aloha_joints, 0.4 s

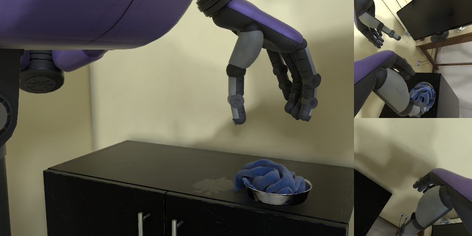R joints 56 40 -30 108 44 -100 34, 813 -400 314, 0 0 -100, 100 0 0, 168, tips 26 -19 216, 37 182 218, 7 183 219, -22 184 213, -49 181 180. L joints 63 6 -66 110 43 -87 36, 588 -184 214, 2 -2 -100, -63 78 -3, 111, tips 26 -13 218, 37 -152 220, 7 -149 220, -22 -146 213, -48 -157 191. Torso joints 541. Camera -237 -410 351, 86 47 -18, 48 -88 -1
[1.099, 0.104, -1.144, 1.919, 0.749, -1.515, 0.625, 0.66, 0.026, -0.013, 0.218, 0.037, -0.152, 0.220, 0.007, -0.149, 0.220, -0.022, -0.146, 0.213, -0.048, -0.157, 0.191, 0.983, 0.707, -0.523, 1.877, 0.771, -1.744, 0.601, 1.00, 0.026, -0.019, 0.216, 0.037, 0.182, 0.218, 0.007, 0.183, 0.219, -0.022, 0.184, 0.213, -0.049, 0.181, 0.180, 0.541]

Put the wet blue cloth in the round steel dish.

[1.128, 0.079, -1.128, 1.953, 0.788, -1.589, 0.659, 0.73, 0.026, -0.007, 0.218, 0.036, -0.156, 0.220, 0.007, -0.157, 0.219, -0.021, -0.158, 0.213, -0.048, -0.160, 0.189, 0.982, 0.707, -0.523, 1.878, 0.769, -1.744, 0.602, 1.00, 0.026, -0.018, 0.216, 0.037, 0.182, 0.218, 0.007, 0.183, 0.219, -0.022, 0.184, 0.213, -0.049, 0.181, 0.180, 0.541]
